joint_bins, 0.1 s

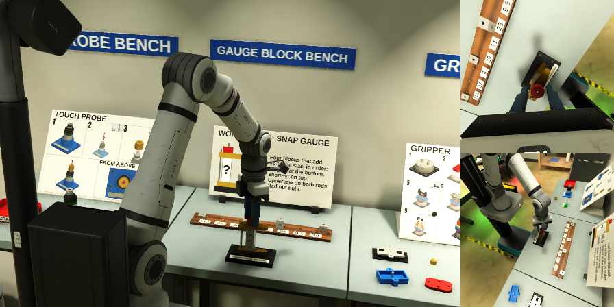R joints 18 23 111 0 46 -144, 521 -151 122, 0 0 -100, -81 -58 0, 38. Torso joints 502. Camera -891 -437 847, 91 23 -35, 25 -97 3

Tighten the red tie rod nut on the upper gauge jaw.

128 128 128 128 128 128 88 128
